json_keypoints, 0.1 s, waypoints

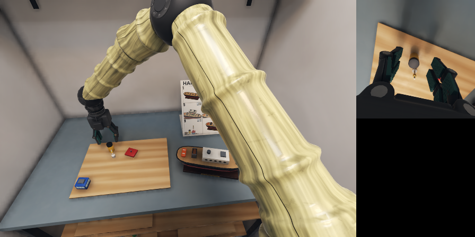R 699 263 90, -1 -1 -100, 7 -100 1, 65. Camera 134 -9 660, 76 -8 -65, -11 -99 0
{"arm": {"points": [699.8, 263.9, 209.9, 695.4, 305.2, 89.5, 701.8, 220.3, 90.3]}}

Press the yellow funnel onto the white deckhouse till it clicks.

{"arm": {"points": [699.6, 263.7, 210.1, 695.5, 305.3, 89.8, 701.7, 220.3, 90.4]}}
